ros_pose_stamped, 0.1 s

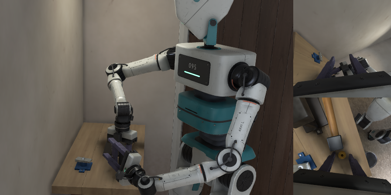R 371 -172 771, 0 0 -100, -46 89 0, 56. L 483 -73 909, 9 -98 20, -22 18 96, 60. Base. Camera 1114 1181 1533, -52 -81 -28, -85 53 4
right_pose: {position: {x: 0.3715, y: -0.1722, z: 0.7711}, orientation: {x: -0.239, y: 0.971, z: 0.000, w: 0.001}}
right_gripper: {position: 0.0557}
left_pose: {position: {x: 0.4826, y: -0.0731, z: 0.9093}, orientation: {x: 0.631, y: -0.035, z: 0.116, w: 0.766}}
left_gripper: {position: 0.0604}
base: {forward: 0.0000, left: 0.0000, turn_left: 0.000}

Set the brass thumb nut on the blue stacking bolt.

right_pose: {position: {x: 0.3715, y: -0.1722, z: 0.7641}, orientation: {x: -0.238, y: 0.971, z: 0.000, w: 0.001}}
left_pose: {position: {x: 0.4825, y: -0.0732, z: 0.9094}, orientation: {x: 0.631, y: -0.035, z: 0.116, w: 0.766}}
base: {forward: -0.0001, left: 0.0000, turn_left: 0.000}
